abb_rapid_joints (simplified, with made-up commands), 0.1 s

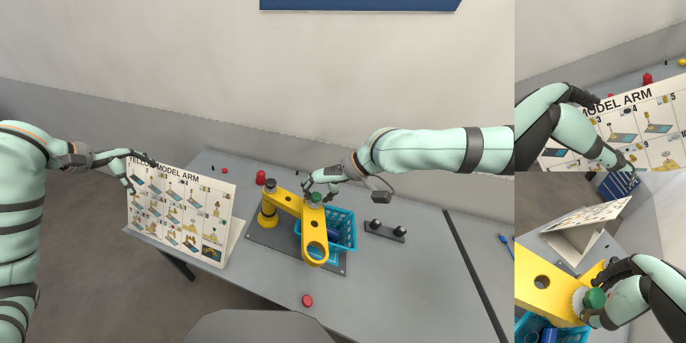R joints 103 80 -101 125 116 -40 1, 401 -149 262, 0 -2 -100, 38 93 -2, 32, tips 12 17 104, 20 61 105, 6 62 105. L joints 23 49 20 122 114 -121 75, 419 309 309, -3 -42 -91, -100 9 0, 81, tips 13 10 103, 18 -89 104, 3 -90 105. Torso joints 299. Base. Head 2 40. Camera 114 3 632, 72 2 -70, 3 -100 0
T_ROB_R: MoveAbsJ [103.3,79.5,-101.0,125.1,115.9,-39.8,0.6], v10, fine, tool0;
T_ROB_R: g_MoveTo 31.6;
T_ROB_R: Set_thumb [12.5,17.3,104.2];
T_ROB_R: Set_index [20.3,61.3,105.3];
T_ROB_R: Set_middle [5.6,61.6,105.5];
T_ROB_L: MoveAbsJ [22.8,48.9,20.2,122.4,114.1,-121.1,74.9], v10, fine, tool0;
T_ROB_L: g_MoveTo 80.6;
T_ROB_L: Set_thumb [12.7,10.4,103.3];
T_ROB_L: Set_index [17.8,-89.0,104.3];
T_ROB_L: Set_middle [3.4,-89.5,105.2];
Set_torso [298.8];
Set_base [0.0,0.0,0.0];
Set_head [1.6,40.1];

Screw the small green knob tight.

T_ROB_R: MoveAbsJ [95.4,76.9,-91.9,117.0,139.3,-52.1,-31.1], v400, fine, tool0;
T_ROB_R: g_MoveTo 28.1;
T_ROB_R: Set_thumb [12.5,19.3,104.2];
T_ROB_R: Set_index [20.3,58.3,105.3];
T_ROB_R: Set_middle [5.6,58.6,105.5];
Set_base [0.0,-0.1,0.0];
